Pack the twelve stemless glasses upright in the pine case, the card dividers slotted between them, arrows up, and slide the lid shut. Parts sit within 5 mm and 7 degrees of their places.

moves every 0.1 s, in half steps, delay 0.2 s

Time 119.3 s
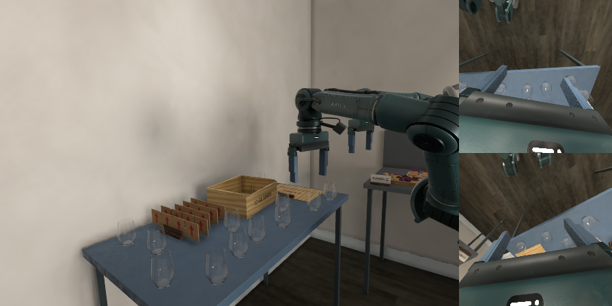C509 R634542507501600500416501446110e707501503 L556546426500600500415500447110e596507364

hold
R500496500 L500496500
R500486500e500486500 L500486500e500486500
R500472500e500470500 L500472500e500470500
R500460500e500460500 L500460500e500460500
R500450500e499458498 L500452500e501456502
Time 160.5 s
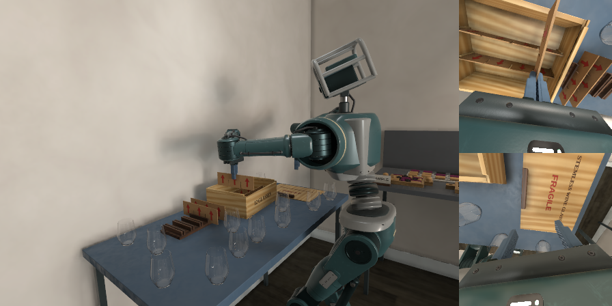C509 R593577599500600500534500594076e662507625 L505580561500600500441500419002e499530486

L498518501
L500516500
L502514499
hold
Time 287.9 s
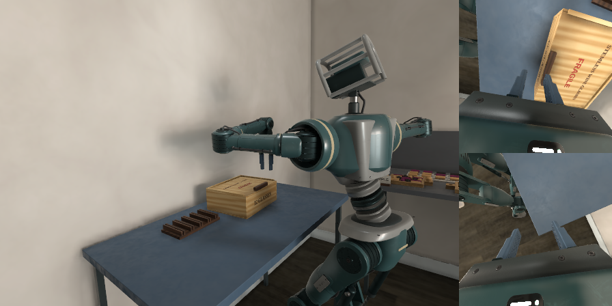C509 R660581598461587470440500580063e732524559 L544565548501600500419500559035e494523493

hold
hold
hold
hold
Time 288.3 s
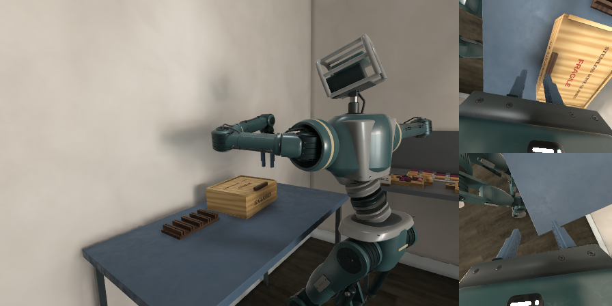C509 R660581598461587470440500580063e732524559 L545563546501600500419501559035e494521492

hold
hold
hold
hold
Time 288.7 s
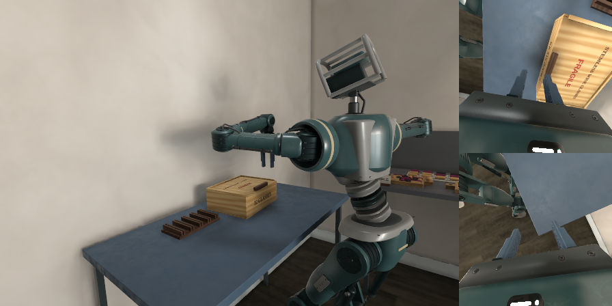C509 R660581598461587470440500580063e732524559 L545563546501600500419501559035e494521492

hold
hold
hold
hold
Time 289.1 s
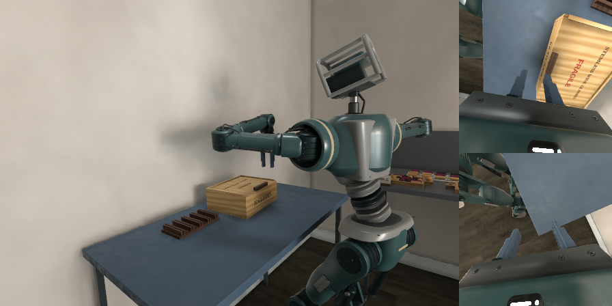C509 R660581598461587470440500580063e732524559 L545563546501600500419501559035e494522492

done
